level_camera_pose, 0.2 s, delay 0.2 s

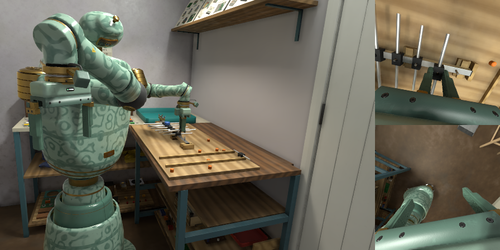R -259 169 540, 0 100 0, -47 0 -89, 110. L -9 342 1370, 1 100 0, 37 0 -93, 21. Base. Camera 440, 1 23 97, 100 -6 0
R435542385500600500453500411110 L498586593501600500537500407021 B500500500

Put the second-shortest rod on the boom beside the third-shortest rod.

L497588592500600500537500407000
